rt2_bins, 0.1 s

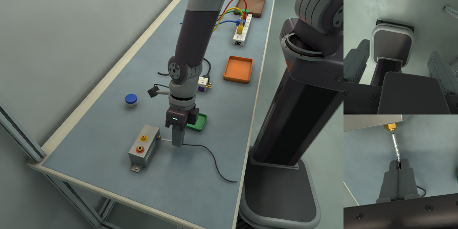R 255 -504 887, 26 -5 -97, -94 20 -26, 5. L 449 -17 959, 0 0 -100, 0 -100 0, 94. Camera 630 -448 1420, -66 -13 -74, -16 99 -3

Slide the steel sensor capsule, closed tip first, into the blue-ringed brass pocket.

0 128 128 128 128 128 128 255 128 128 128 128 128 128 0
